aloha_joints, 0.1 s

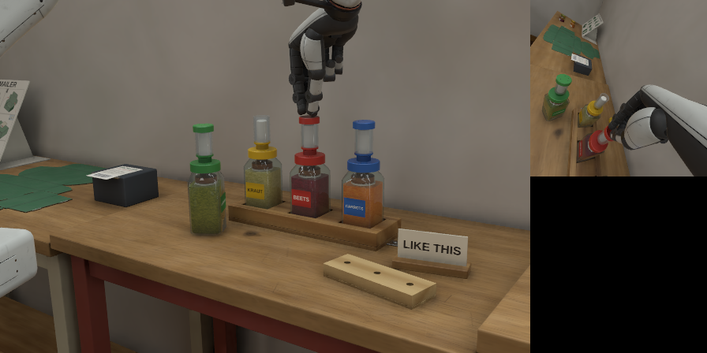R joints 55 43 55 11 100 -127, 567 -457 246, 7 4 -100, 82 57 8, 0, tips 21 58 177, 34 74 178, 9 74 178, -14 57 94, -31 55 85. Torso joints 518. Base. Camera -568 -695 393, 93 27 -24, 27 -96 -3
[0.962, 0.752, 0.968, 0.198, 1.747, -2.220, 0.00, 0.021, 0.058, 0.177, 0.034, 0.074, 0.178, 0.009, 0.074, 0.178, -0.014, 0.057, 0.094, -0.031, 0.055, 0.085, 0.518, 0.000, 0.000, 0.000]

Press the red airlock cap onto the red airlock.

[0.962, 0.755, 0.985, 0.208, 1.729, -2.225, 0.00, 0.022, 0.065, 0.174, 0.033, 0.069, 0.177, 0.009, 0.069, 0.176, -0.014, 0.057, 0.090, -0.030, 0.056, 0.081, 0.517, 0.000, 0.000, 0.000]
